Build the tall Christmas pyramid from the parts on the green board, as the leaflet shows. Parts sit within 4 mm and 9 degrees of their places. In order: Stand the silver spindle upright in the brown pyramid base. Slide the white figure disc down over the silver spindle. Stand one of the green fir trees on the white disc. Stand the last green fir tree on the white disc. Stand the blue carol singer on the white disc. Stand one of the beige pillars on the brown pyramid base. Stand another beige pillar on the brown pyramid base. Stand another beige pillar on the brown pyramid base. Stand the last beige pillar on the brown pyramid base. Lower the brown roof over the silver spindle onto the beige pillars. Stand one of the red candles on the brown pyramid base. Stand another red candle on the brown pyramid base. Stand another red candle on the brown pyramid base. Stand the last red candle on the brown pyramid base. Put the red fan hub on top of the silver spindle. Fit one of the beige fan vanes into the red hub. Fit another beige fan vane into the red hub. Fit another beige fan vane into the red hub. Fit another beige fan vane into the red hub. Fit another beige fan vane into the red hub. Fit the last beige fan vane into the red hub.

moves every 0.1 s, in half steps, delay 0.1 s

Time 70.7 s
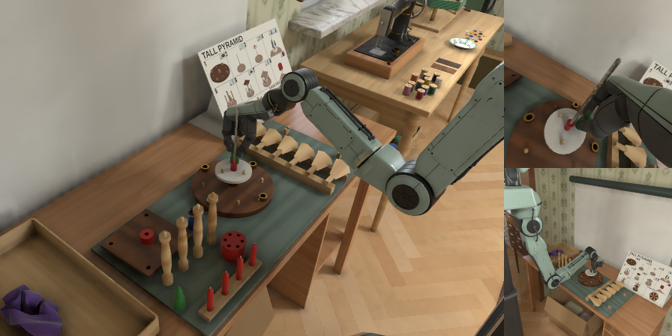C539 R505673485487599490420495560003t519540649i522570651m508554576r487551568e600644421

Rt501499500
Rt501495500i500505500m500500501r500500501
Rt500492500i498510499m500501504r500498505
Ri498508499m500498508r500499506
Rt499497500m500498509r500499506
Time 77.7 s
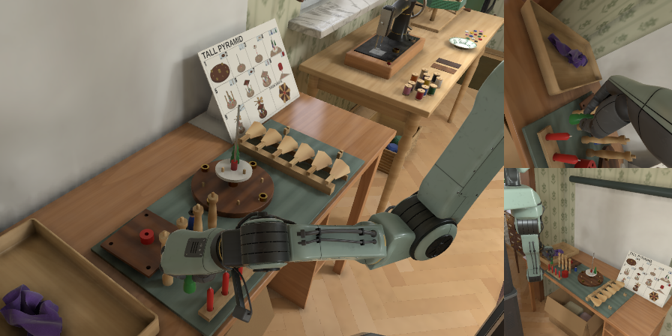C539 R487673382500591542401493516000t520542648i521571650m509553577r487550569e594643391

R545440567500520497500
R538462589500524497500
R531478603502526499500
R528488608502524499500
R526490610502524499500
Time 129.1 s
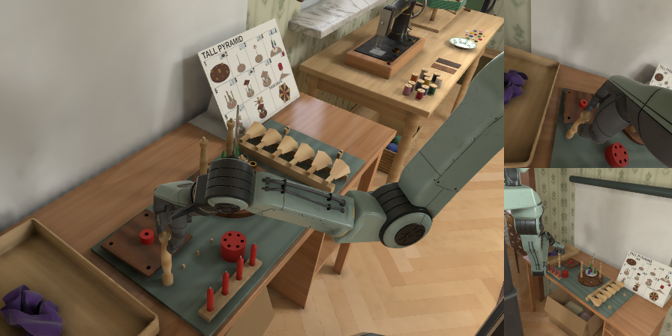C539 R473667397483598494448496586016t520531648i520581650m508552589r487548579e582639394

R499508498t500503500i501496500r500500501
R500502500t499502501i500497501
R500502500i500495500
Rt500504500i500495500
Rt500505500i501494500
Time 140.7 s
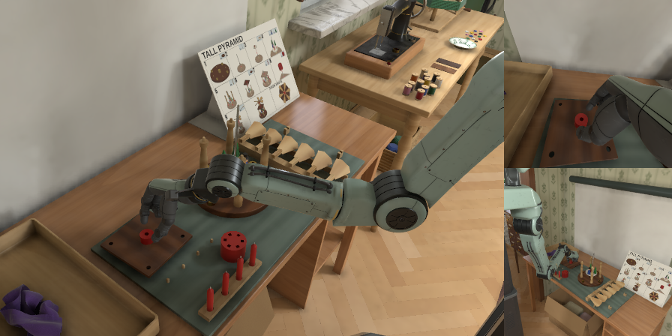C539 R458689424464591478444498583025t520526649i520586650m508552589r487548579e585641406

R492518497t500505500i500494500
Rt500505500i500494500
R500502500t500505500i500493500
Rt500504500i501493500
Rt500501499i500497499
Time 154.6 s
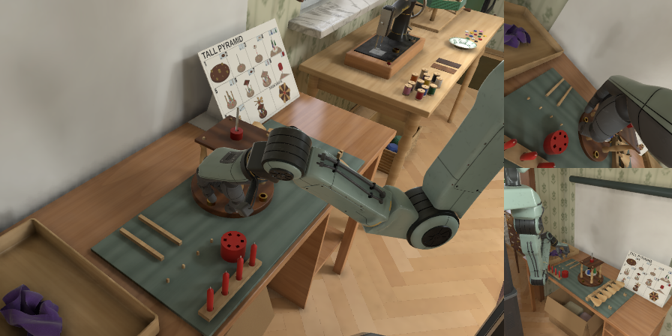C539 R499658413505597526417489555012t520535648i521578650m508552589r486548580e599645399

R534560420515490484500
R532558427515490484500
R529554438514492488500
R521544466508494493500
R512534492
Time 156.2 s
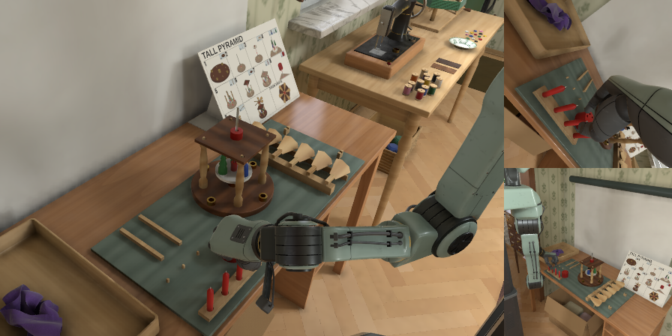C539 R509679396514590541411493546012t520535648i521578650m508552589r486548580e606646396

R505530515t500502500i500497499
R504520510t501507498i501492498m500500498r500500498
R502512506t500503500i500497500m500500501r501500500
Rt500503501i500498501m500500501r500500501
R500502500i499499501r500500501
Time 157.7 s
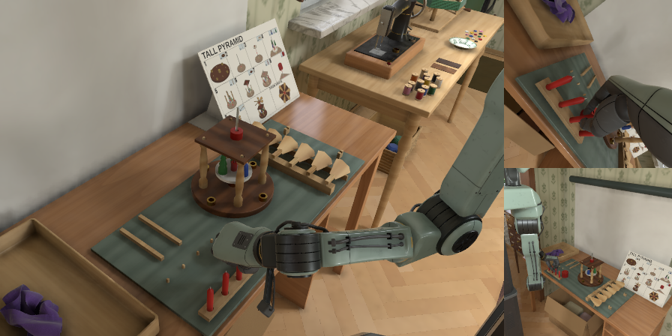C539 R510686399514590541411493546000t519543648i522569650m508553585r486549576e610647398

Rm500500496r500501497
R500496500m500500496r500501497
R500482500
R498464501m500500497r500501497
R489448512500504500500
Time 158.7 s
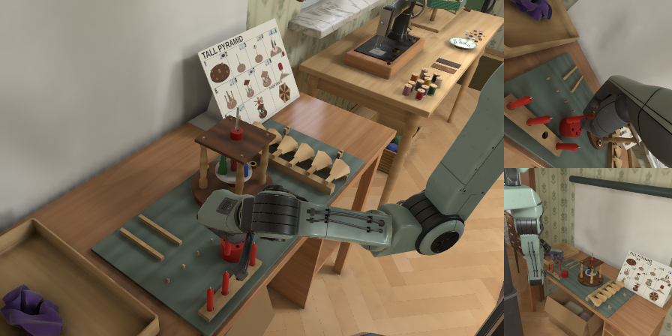C539 R501672409519590538418493557000t519543648i522569650m508554576r486551568e597644396

R429478580500526500500
R429480583501524502500
R431484586501522502500
R434490589501522502500
R438494591501520502500
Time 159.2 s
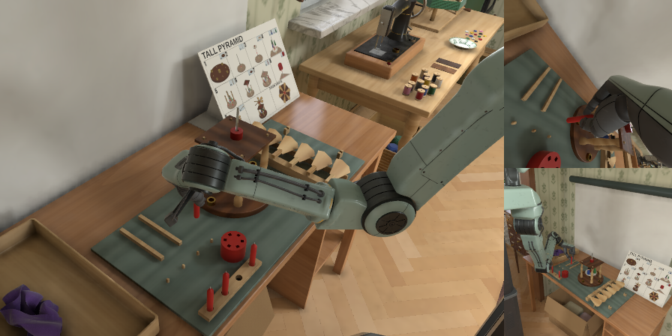C539 R482667431528590532434494574000t519543648i522569650m508554576r486551568e572635399

R441498591501518502500
R442502592500516503500
R447504594500516503500
R456506583501514502500
R464506571501512502500
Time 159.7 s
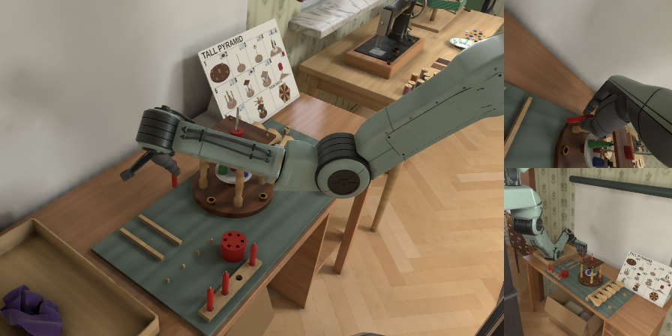C539 R466666456534590527448494585000t520543648i522569650m508554576r486551568e552621409

R473508566500512503500
R495510576500520503500
R518514588501528502500
R549518582501532502500
R575518565500534503500
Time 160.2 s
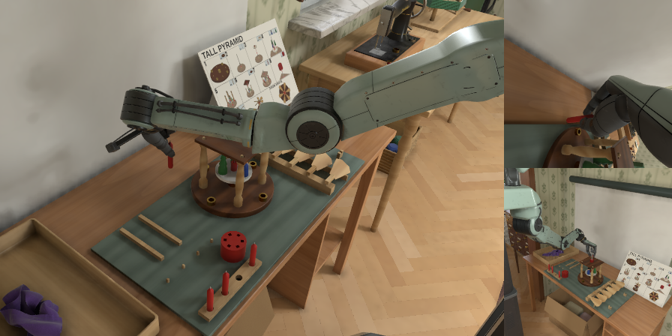C539 R463669477538590520465494593000t520543648i522569650m508554576r486551568e539604420

R586518550501532502500
R581516541500528500500
R555524527500520500500t504518494
R525528513502510499500
R504520502
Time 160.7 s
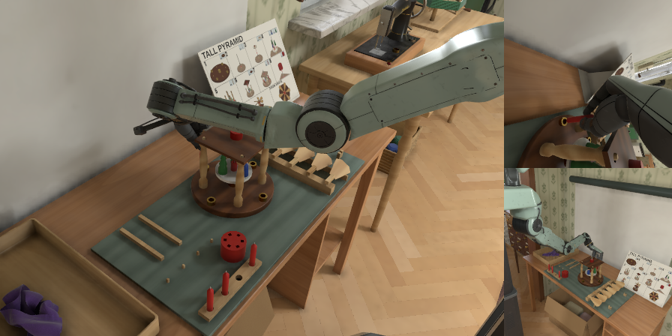C539 R483674490540591509491494599000t520543648i522569650m508554576r486551568e547612427

hold
R500500497
hold
hold
hold
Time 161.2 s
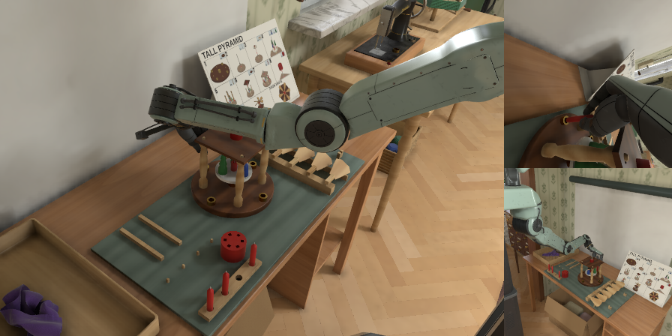C539 R483677490541591510492493599000t520543649i522569650m508554576r486551568e546611427

R500500500
hold
hold
R500504503497500500500
R500510503496500498500
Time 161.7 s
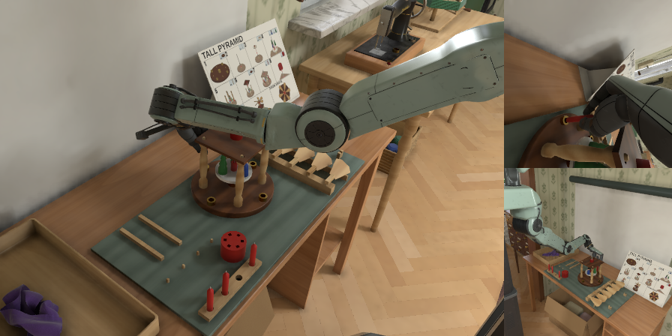C539 R483677490541591509492493599000t520543649i522569650m508554576r486551568e547611427

R501508504
R502506506
R504504505
R505504503
R503504503
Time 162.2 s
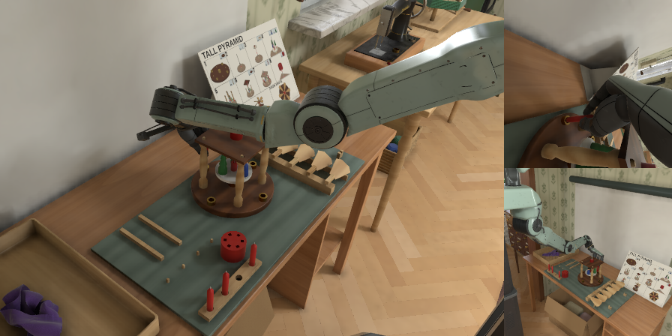C539 R484679491542590508492495600000t520543649i522569650m508554576r486551568e546610429

R501504502
R500502500
R500502500
hold
hold
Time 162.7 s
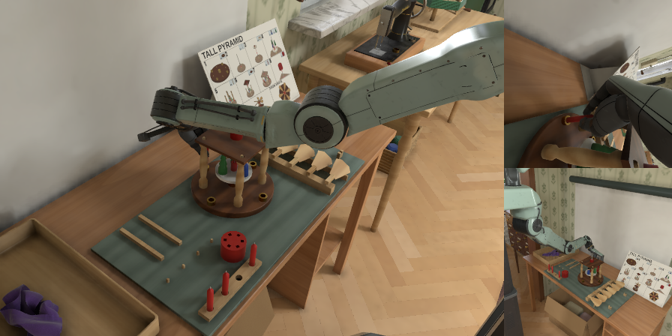C539 R484680491542590508492495600000t520543649i522569650m508554576r486551568e546610429

R500502500
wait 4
R500504500t504522492i503479492
R500508497t504523491
R500510497i504478491
R499510498
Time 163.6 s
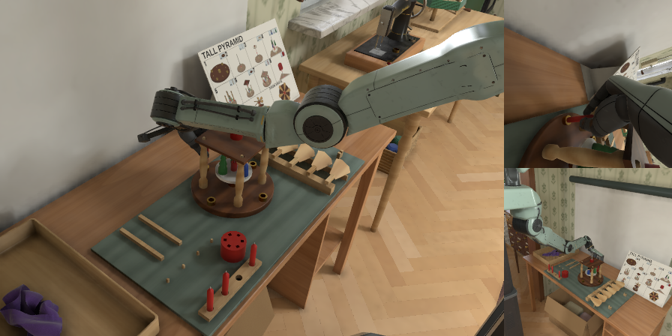C539 R484680491542590508492495600000t520544648i522569650m508554576r486551568e546610429

R500512500
R500512500
R502510499
hold
hold
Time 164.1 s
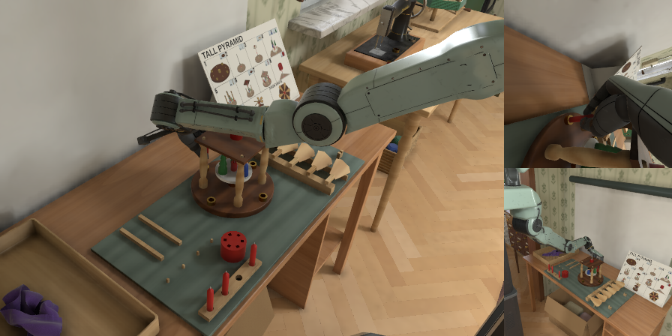C539 R484682491542590508492495600000t520544648i522569650m508554576r486551568e545609429

hold
Rt502511496i502488496
R500504500t500501500i500499500
Rt500499500i500501500
hold
R500498500t501500500i500501500
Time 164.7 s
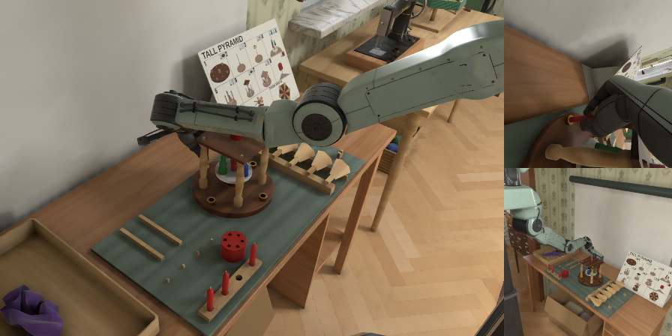C539 R484682491542590508492495600001t519542649i521571650m508554576r486551568e545609429

R500490500t501499500
R497484500t500495500i499505500m500500501r500500501
R496484498t500492500i499508500m500501504r500498505
R497488500t500494500i499507500m500498508r500499506
Ri500503500m500496507r500499506
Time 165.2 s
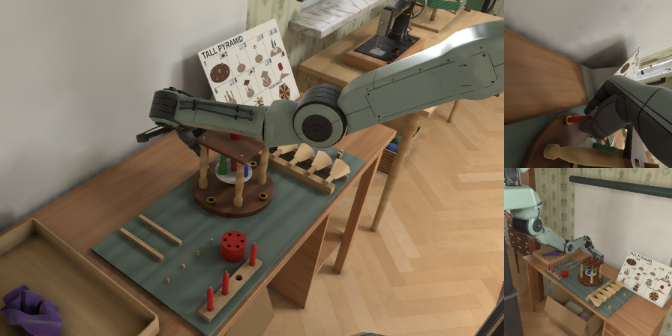C539 R483679491542590508492495600008t520538648i521576650m508554577r486551569e545609429

R500500500t500499500m500499507r500499506
Ri500499500m500500506r500499505
Rm500502504r500499504
Rm500500503
hold
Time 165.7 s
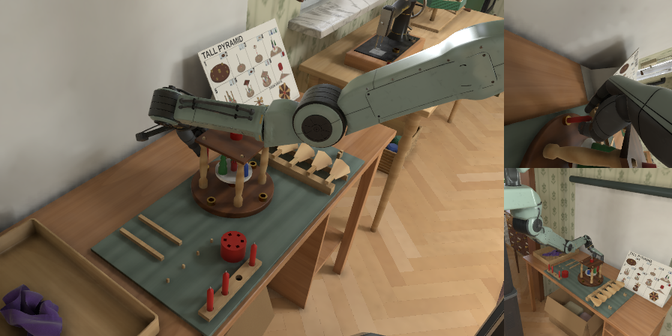C539 R483679491542590508492495600012t520534648i521579650m508552588r486549578e545609429

Rr500500501
R500498500
R493484498
R486470499498500501500
R478458506496496511500
R478456514493490519500
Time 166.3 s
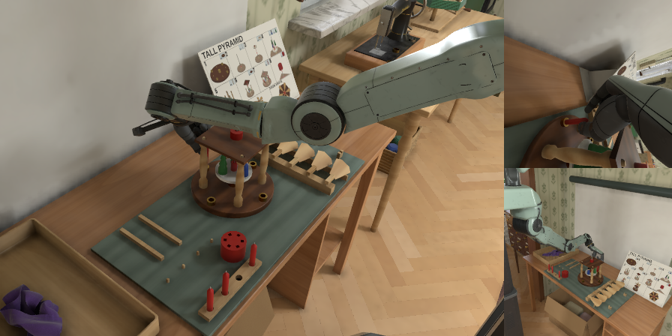C539 R481674491541591507492496600012t520534648i521579650m508552589r487549580e544608429

R484460524491488526500
R492466533489488530500
R494472539491486532500
R496472541491486532500
R498472541489486530500
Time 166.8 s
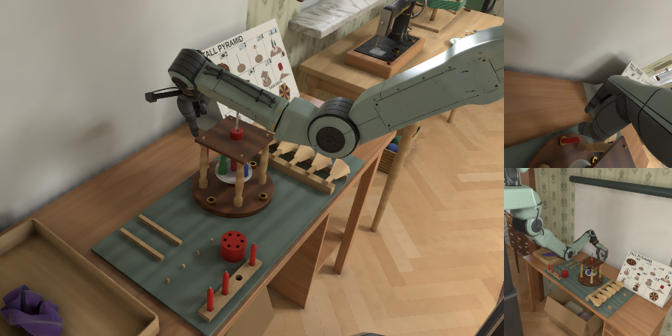C539 R476665499515599503480500598012t520534648i521578650m508552589r486549580e554617432

R500472543491486532500
R501474544489486533500
R504474544489486533500
R507476544491486532500
R508476543489486530500
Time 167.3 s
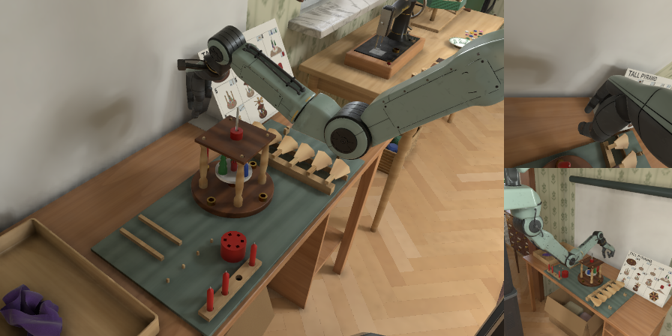C539 R475657510485599493467502594012t520534649i521578650m508552589r486549580e565623439

R507480536491490526500
R506488529494494518500
R505494515498496510500
hold
hold
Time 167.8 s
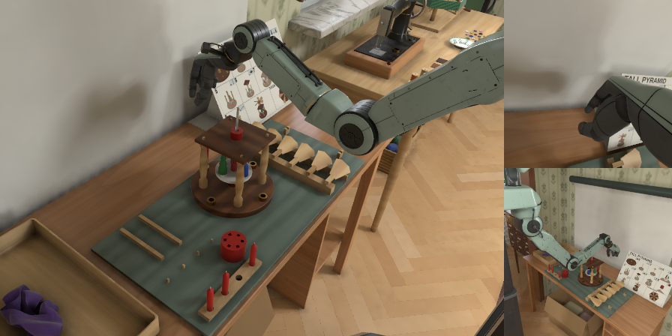C539 R476653517469594486459500591012t520534648i521578650m508552589r486549580e572625445

hold
hold
hold
hold
R503498482502498499500
R507494462503496497500
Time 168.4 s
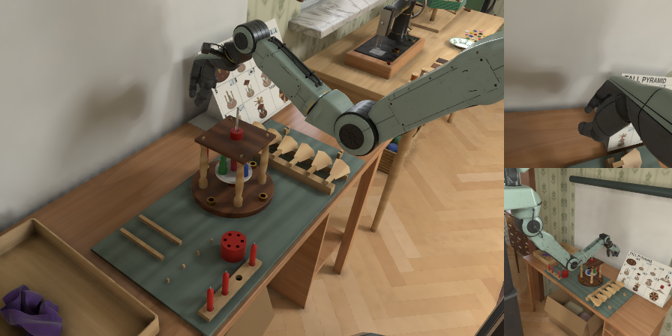C539 R476653517469594486459500591012t520534648i521578650m508552589r486549580e572625445

R512490437506494495500
R515488416509492492500
R516488402511490491500
R515488395511488491500
R516492393511486491500
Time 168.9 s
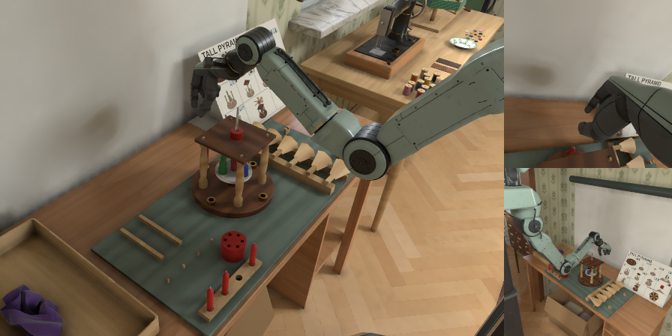C539 R480650496475597492453495588012t520534648i521578650m508552589r486549580e576632434

R519496394512486490500
R518502392514486488500
R515506392514486488500
R516510393514484485500
R516514393515482484500
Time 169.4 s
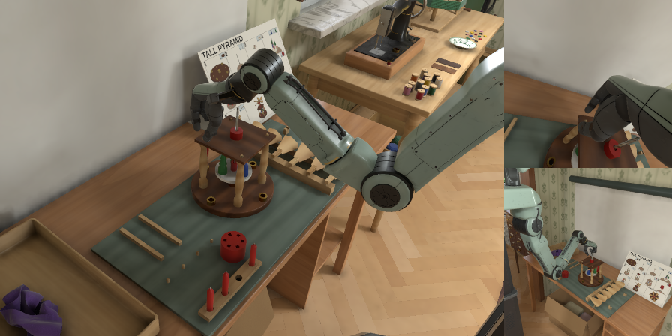C539 R485650467485599502441489580012t520534649i521578650m508552589r486549580e584639418

R515520395517482486500
R515524395517482486500
R517526395517482486500
R517528395518482484500
R516528396518482484500
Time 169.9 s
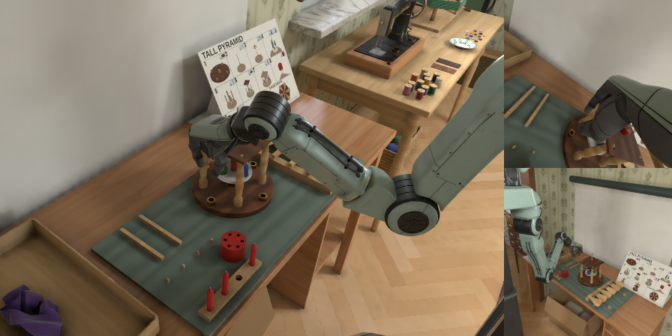C539 R490656439497598518427485567012t520534648i521578650m508552589r486549580e592643406

R514530398517482486500
R516532399517482486500
R517532398518480484500
R517532398518480484500
R517534398517482483500
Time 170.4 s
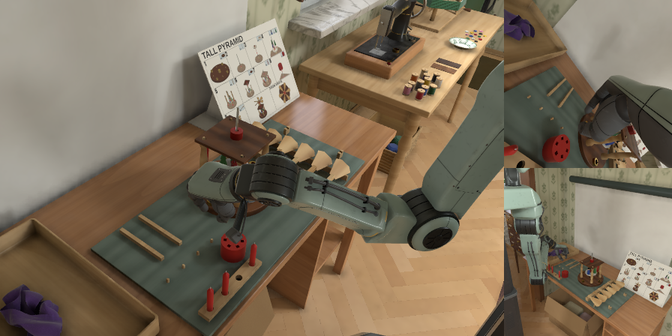C539 R495664412505593536415485550012t520534648i521578650m508552589r486549580e598645398

R519536399517482483500
R519536399518480484500
R518534405517482486500
R517532419515484487500
R512532455509490492500
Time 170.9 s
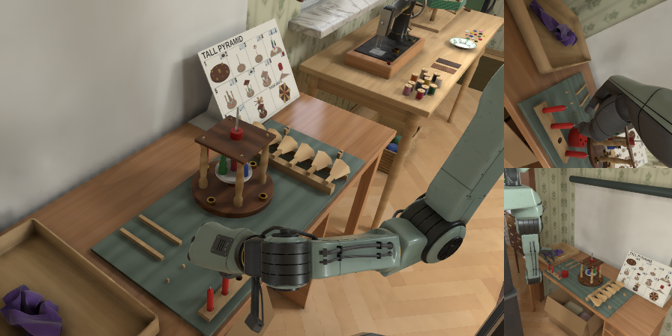C539 R500673385510584554406491533012t520534649i521578650m508552589r486549580e598644390

R506530492502496496500
R502518506
hold
hold
hold
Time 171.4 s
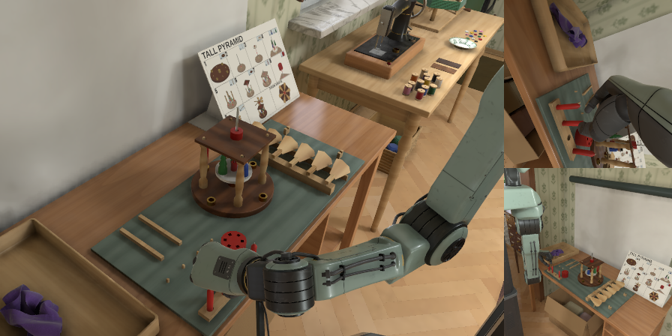C539 R502678383511582556405493529012t520534649i521578650m508552589r486549580e598644389

hold
hold
hold
R504508507502498499500
R505520515
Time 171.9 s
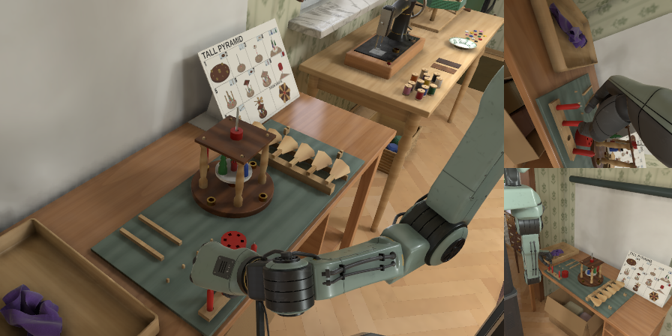C539 R502678383511582556405493529012t520534648i521578650m508552589r486549580e598644389

R506528522
R505532524t500501500i500498500
R504528520t500503499i500496499r500500499
R505520515t500507499i501492498m500500498r500500497
R502512509t500502500i500497500m500501500r500499500
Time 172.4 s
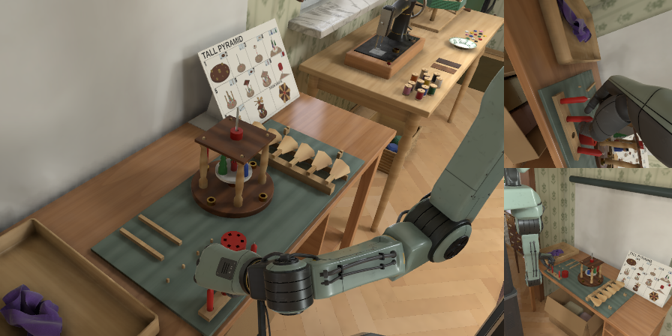C539 R503685388511582557404493529009t520536648i521576650m508552589r486549579e601645392

Rt500502501i500498501r500500501
R500502500t500501501i500499501
Rt500503500i501496500
R501500502t500505500i501495500
Rt500505500i501495500
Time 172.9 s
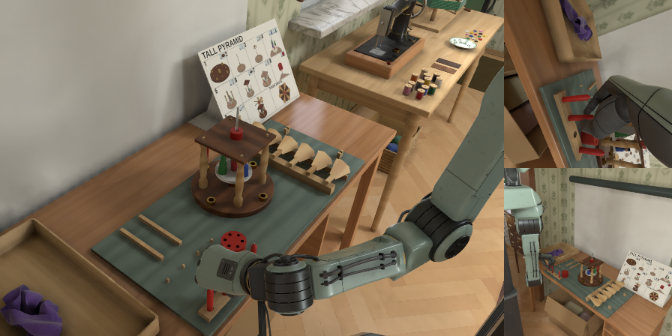C539 R503687389511582557404493529003t520540649i522571650m508553589r486549580e602645392

R500500500t500504499i500496499
Rt501511496i501489495m500499497r500500497
Rt502517494i503483493m500500496r500500496
Rt502518494i503482493
Rt502518494m500500496r500500497
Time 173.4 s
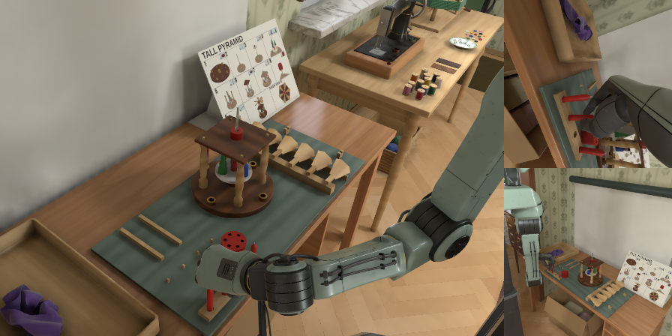C539 R503687389511582557404493529000t520542648i522569650m508553586r486549577e602645392

Rm500500496r500500497
Rr500500497
Rm500500496r500501497
R500496500r500501497
R500482500m500500496r500501497
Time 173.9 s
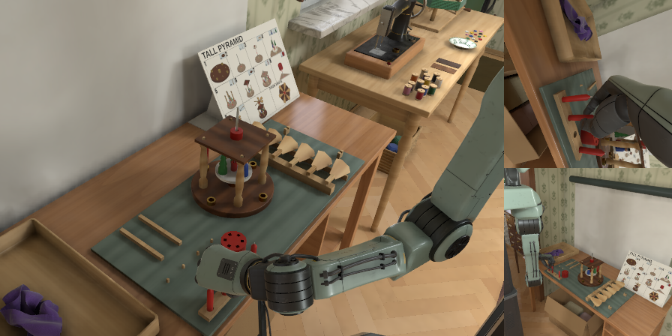C539 R503687389511582557404493529000t520542648i522569650m508553581r486549572e602645392

R498466501
R497450505500502500500m500501497r500501497
R495442515500506500500
R488454547500508500500
R483474581502510499500
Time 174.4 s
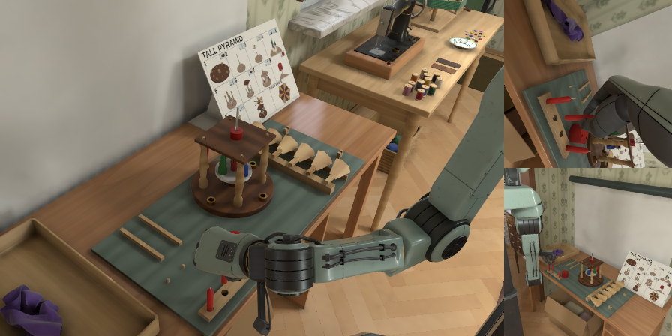C539 R502675391512582556405493531000t520542648i522569650m508554576r486551568e600645392

R482486598503510500500
R483488602501508502500
R483488602500508500500
R484488601500508500500
R481494601501506502500
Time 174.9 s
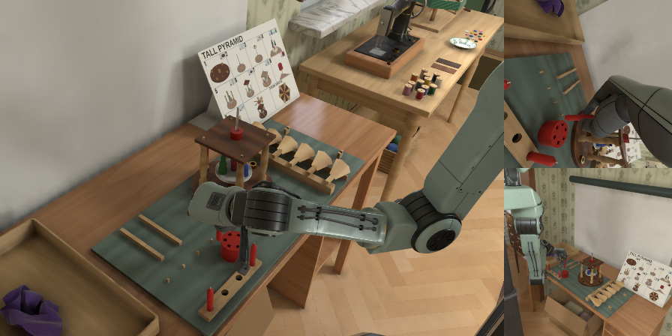C539 R497671418518582555408494539000t520542648i522569650m508554576r486551568e598645397

R483500602
R483504602501502502500
R483508599
R483512594
R486516581
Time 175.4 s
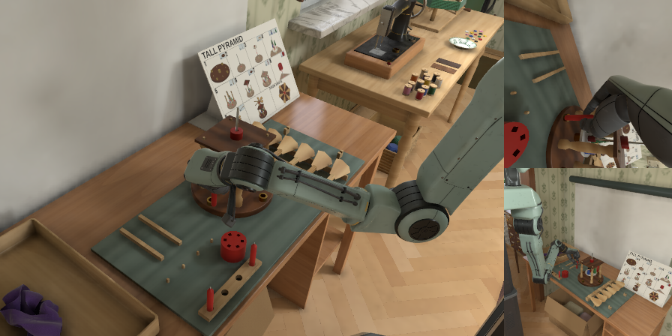C539 R493672446519582554409493542000t520542648i522569650m508554576r486551568e595644403

R491524550
R496526520
R500518503
R500506500
hold
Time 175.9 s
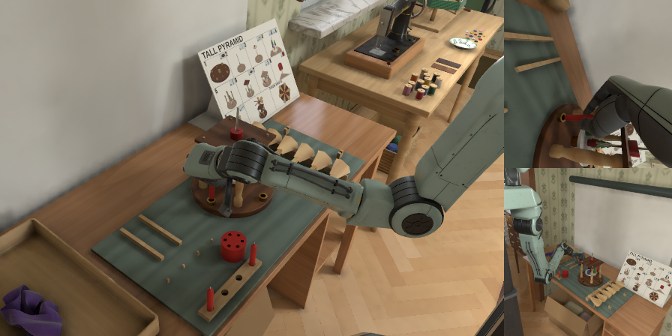C539 R491677455519582555409493542000t520542648i522569650m508554576r486551568e594644405

hold
hold
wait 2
R500504497
R500506497
R499506498
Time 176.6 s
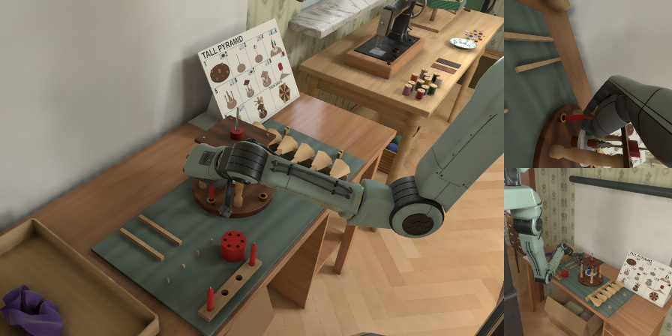C539 R491677455518582555409493542000t520542648i522569650m508554576r486551568e594644405

R499506498
R498506501
R500506506
R499504508
R499504508
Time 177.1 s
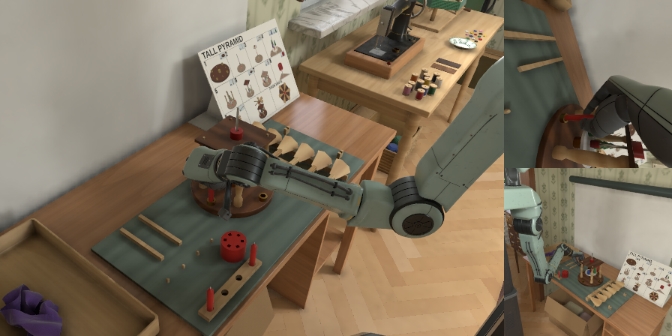C539 R491679455519582555409493542000t520542648i522569650m508554576r486551568e594644405

R500504503
R500504500
R500504500
hold
R500502500
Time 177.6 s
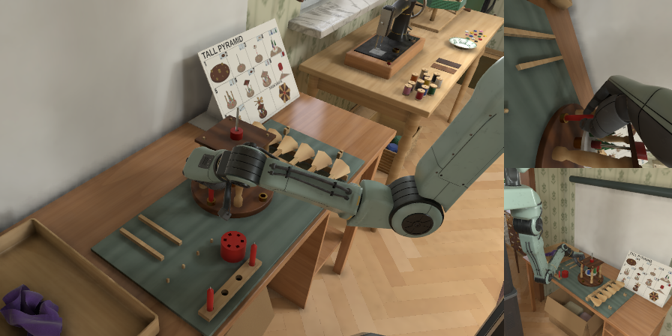C539 R491680456518582555409493542000t519542648i522569650m508554576r486551568e594644406

hold
hold
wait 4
R500504500t504522492i504479492r500501500
R502506499i504478491
R502508499
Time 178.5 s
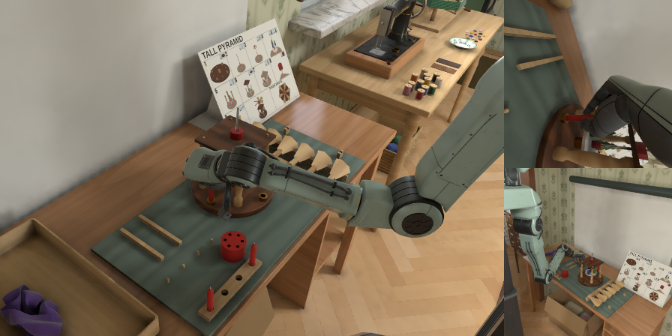C539 R491681456518582555409493542000t519543648i522569650m508554576r486551568e594644406

R502510499
R502510499502500499500t504522492
R502510499
R500508500500500500500
hold
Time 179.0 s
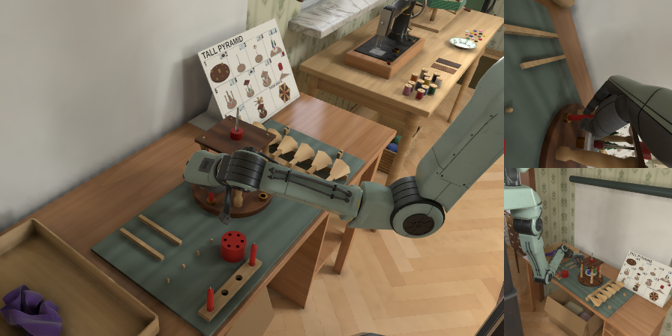C539 R491682456519581555409493542000t520543648i522569650m508554576r486552568e594644405

hold
hold
R501502502t502512496i502489496
R501500502t499500500i500499500
Rt500499500i500501500
R500500500
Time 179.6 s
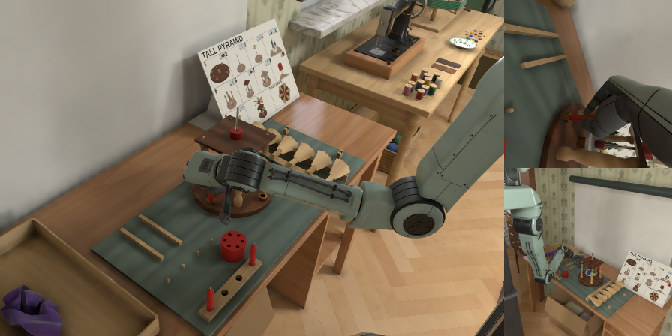C539 R491683456519581555409493542001t519542648i522570650m508554576r486552568e595644405

R499496498t501500500i500501500
R500490497t501499500
R499484496t500495500i499505500m500500501r500500501
R498484494t500493500i499507500m500501504r500498505
Rt500495500m500499508r500499506
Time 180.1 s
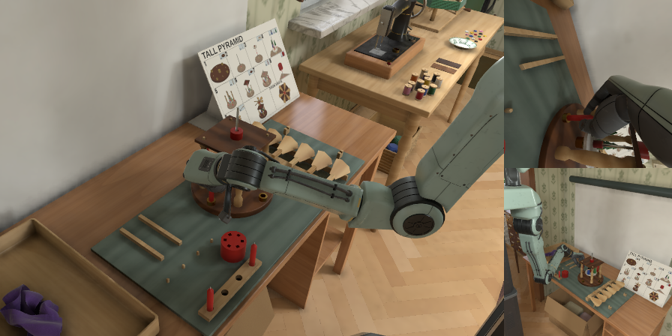C539 R491681456519581555409493542005t520539648i521572650m508554576r486552568e594644405

R500496500m500499505r500499506
Rm499499507r500499506
R500500500m499499506r500498505
Rm500499505r500499504
Rm500500503
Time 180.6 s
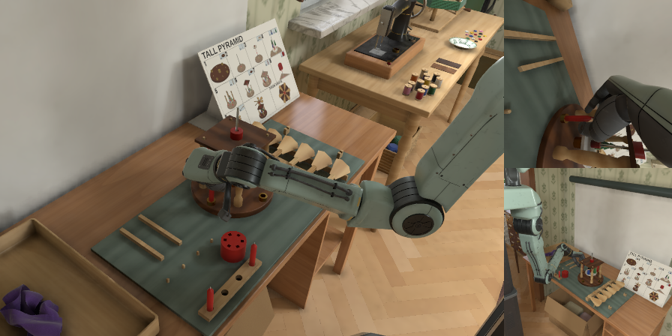C539 R491679455519581555409493542012t520534648i521579650m508553586r487549577e594644405

hold
hold
R498486491
R493472480498498501500
R491464465492492499500
R495464457483486499500
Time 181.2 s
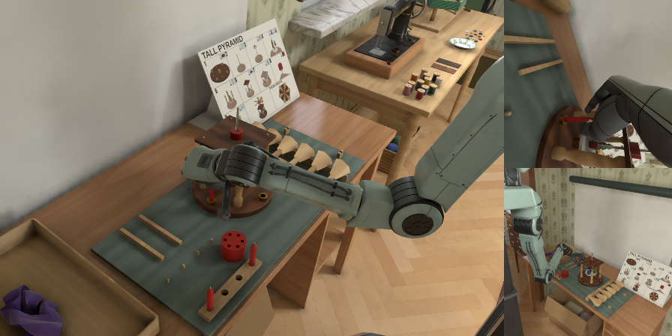C539 R490677453518582555409492541012t520534648i521579650m508552589r486549579e594644405

R502470456476482500500
R510478460473478499500
R520484465473476499500
R529488467473478499500
R536490469470478499500
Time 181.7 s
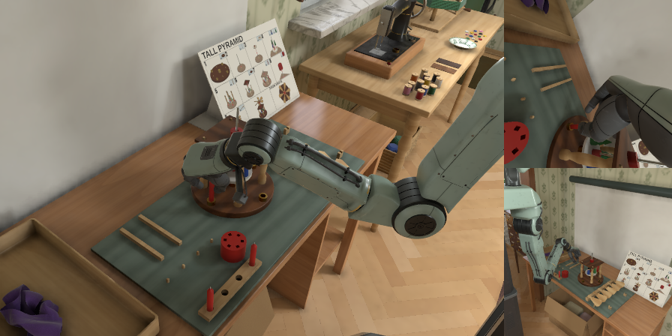C539 R491669441510591540403499525012t520534648i521579650m508552589r486549579e596644405

R539490469470476499500
R540492470473476500500
R539492469473478500500
R539494469472478498500
R539496469470476499500
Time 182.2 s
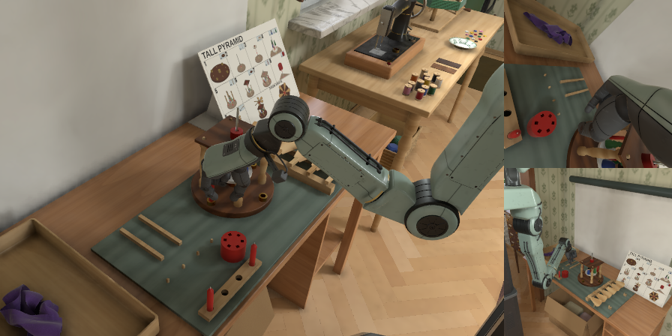C539 R501667431503598517400503503012t520534648i521579650m508552589r486549579e604646407

R538504470470476499500
R536510469472478498500
R535514467472478498500
R534520466472476498500
R532526467473476499500
